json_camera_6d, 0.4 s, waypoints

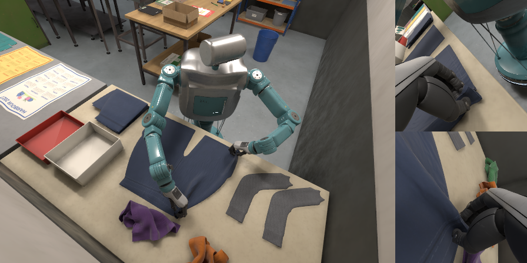R -94 353 822, -21 82 54, 86 42 -30, 3, tips 16 43 119, 20 59 123, 4 62 123. L 220 126 1028, -8 61 79, 86 44 -26, 2, tips 16 -43 120, 20 -58 122, 4 -61 123. Base. Camera 1684, 7 -61 -79
{"right": {"position": [-0.094, 0.353, 0.822], "rotation": [0.473, -0.397, 0.787, 0.856, 0.418, -0.304], "gripper": 0.003, "thumb": [0.016, 0.043, 0.119], "index": [0.020, 0.059, 0.123], "middle": [0.004, 0.062, 0.123]}, "left": {"position": [0.220, 0.126, 1.028], "rotation": [0.508, -0.655, 0.559, 0.858, 0.442, -0.261], "gripper": 0.002, "thumb": [0.016, -0.043, 0.120], "index": [0.020, -0.058, 0.122], "middle": [0.004, -0.061, 0.123]}, "base": [0.000, 0.000, 0.000]}

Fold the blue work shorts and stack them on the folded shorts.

{"right": {"position": [-0.100, 0.354, 0.826], "rotation": [0.473, -0.398, 0.786, 0.855, 0.423, -0.301], "gripper": 0.000, "thumb": [0.020, 0.067, 0.108], "index": [0.020, 0.039, 0.115], "middle": [0.005, 0.051, 0.120]}, "left": {"position": [0.215, 0.126, 1.032], "rotation": [0.509, -0.656, 0.557, 0.858, 0.442, -0.262], "gripper": 0.000, "thumb": [0.020, -0.068, 0.107], "index": [0.020, -0.038, 0.115], "middle": [0.005, -0.051, 0.119]}, "base": [0.000, 0.000, 0.000]}
